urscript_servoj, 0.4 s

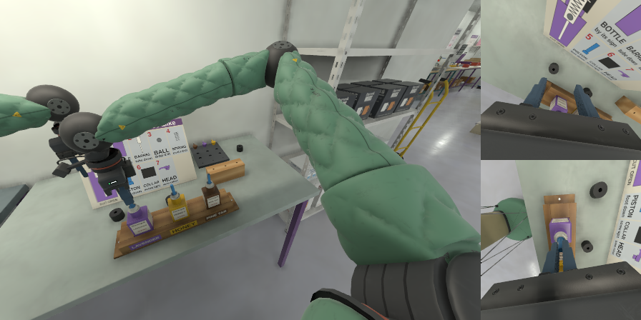R joints 112 18 -102 117 -74 76 -5, 568 117 179, 0 0 -100, 98 17 0, 8. L joints 105 49 -97 111 -79 91 82, 720 204 212, 0 0 -100, 34 -94 0, 54. Torso joints 625. Base. Camera 143 -35 541, 73 -36 -58, -44 -90 1
servoj([1.9483, 0.3126, -1.7858, 2.0405, -1.2915, 1.3336, -0.0905]) # right
rq_move(236) # right
servoj([1.8390, 0.8516, -1.6869, 1.9428, -1.3822, 1.5869, 1.4337]) # left
rq_move(130) # left
set_torso([0.625])
set_base([0.000, 0.000, 0.0000])

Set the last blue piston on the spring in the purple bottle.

servoj([1.9483, 0.3166, -1.7843, 2.0450, -1.2953, 1.3283, -0.0886]) # right
rq_move(208) # right
